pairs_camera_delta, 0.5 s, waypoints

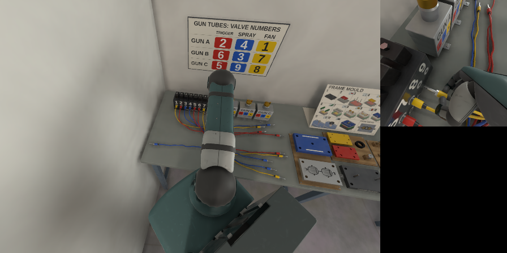R 118 -76 1168, -51 -1 86, 74 51 44, 1, tips 17 36 106, 18 59 107, 6 45 62. Base. Head -37 55. Camera 953, 0 -57 -82

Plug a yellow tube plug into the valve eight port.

position x=+4 y=-13 z=+6 rotation rx=-4.2 ry=-1.8 rz=-3.6 grip=-1 thumb thumb_x=+0 thumb_y=+6 thumb_z=-3 index index_x=+1 index_y=-6 index_z=-4 middle middle_x=+0 middle_y=-1 middle_z=+1 | base forward=+0 left=+0 turn_left=+0.0
